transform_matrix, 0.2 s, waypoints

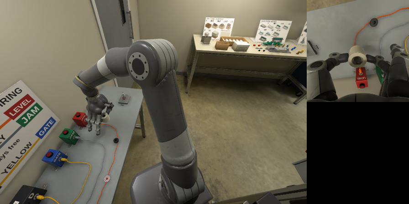R 541 227 132, -1 0 -100, -71 71 0, 42, tips 0 -35 158, 30 100 175, 0 30 160, -30 97 176. Base. Camera 13 125 750, 63 -27 -73, -40 -92 0
matrix: -0.707 -0.707 -0.006 0.541 -0.707 0.707 -0.001 0.227 0.005 0.003 -1.000 0.132; gripper: 0.042; thumb: 0.000 -0.035 0.158; index: 0.030 0.100 0.175; middle: 0.000 0.030 0.160; ring: -0.030 0.097 0.176
base: 0.000 0.000 0.000

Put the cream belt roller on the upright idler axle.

matrix: -0.708 -0.706 0.000 0.585 -0.706 0.708 -0.004 0.196 0.003 -0.002 -1.000 0.137; gripper: 0.027; thumb: 0.000 -0.028 0.156; middle: 0.000 0.019 0.155; ring: -0.030 0.098 0.176
